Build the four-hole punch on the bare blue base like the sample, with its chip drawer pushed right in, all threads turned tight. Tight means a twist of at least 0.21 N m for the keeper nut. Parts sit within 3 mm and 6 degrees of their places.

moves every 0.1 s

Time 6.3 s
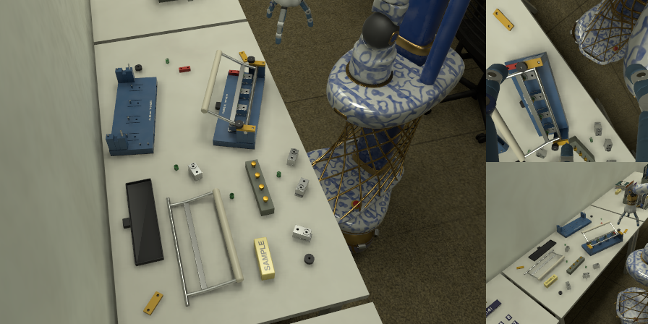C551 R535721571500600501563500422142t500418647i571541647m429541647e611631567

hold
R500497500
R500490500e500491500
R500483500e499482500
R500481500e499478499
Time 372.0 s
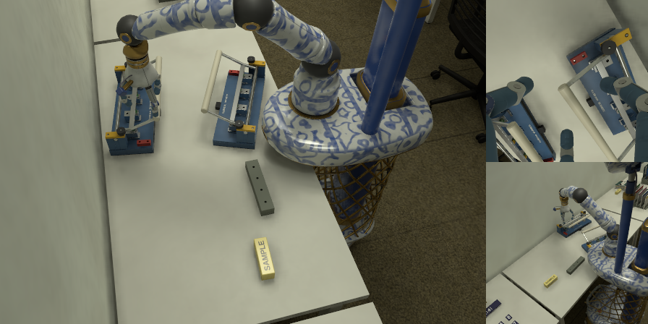C551 R429735497499600502445498583088t500448647i545526647m455526647e505646479

done
